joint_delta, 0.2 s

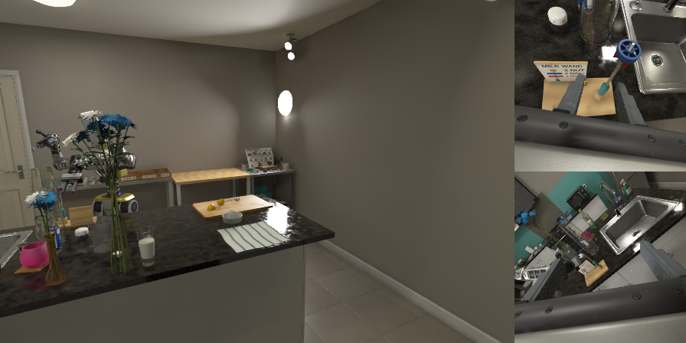R joints 117 118 -45 135 -51 69 36, 242 -311 453, 88 40 -25, 28 -86 -42, 110. L joints 114 24 -110 115 -122 90 113, 501 106 202, 73 27 -64, 34 -94 0, 44. Torso joints 467. Base. Camera 1918 1492 608, -97 -15 -18, -15 99 -1

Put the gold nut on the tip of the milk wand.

R500499500500499500500500 L454476432500416515590500 B500500500
